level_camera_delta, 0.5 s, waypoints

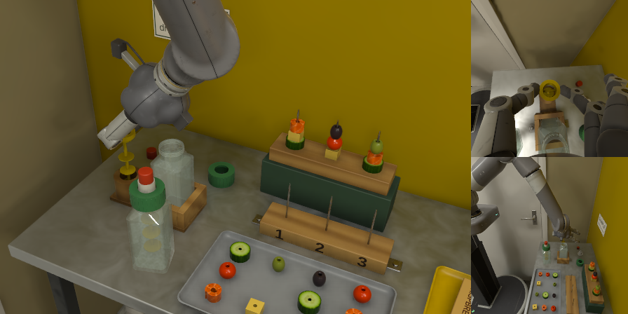R -179 492 752, -53 77 37, 54 -3 84, 34, tips 0 -29 175, 30 107 170, 0 28 177, -30 107 170. Base. Camera 1500, 1 59 81, 100 -2 0

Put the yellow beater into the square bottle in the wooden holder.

R511395495500518500485t500515496i500489505m500478493r500489505 B500500500
